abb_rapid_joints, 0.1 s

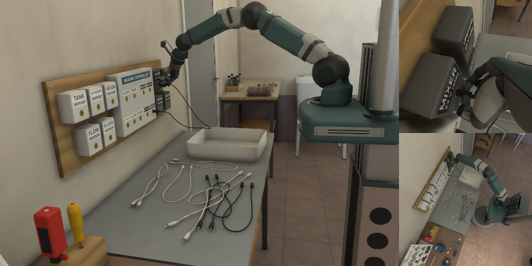R joints 22 49 60 39 91, 779 -257 365, 63 40 -67, -2 -85 -52, 1, tips 14 36 105, 19 59 109, 7 45 63. Torso joints 757. Base. Camera 173 1135 566, 28 -92 -28, -96 -28 -5
MoveAbsJ [22.2,48.6,60.4,39.3,91.1], vmax, fine, tool0;
g_MoveTo 0.8;
Set_thumb [13.8,36.0,105.2];
Set_index [18.7,58.8,109.5];
Set_middle [6.7,44.8,62.7];
Set_torso [756.9];
Set_base [0.0,0.0,0.0];

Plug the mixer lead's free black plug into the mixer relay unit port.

MoveAbsJ [22.0,48.9,59.9,39.6,90.9], vmax, fine, tool0;
g_MoveTo 6.3;
Set_thumb [12.7,31.0,106.1];
Set_index [17.6,62.9,109.0];
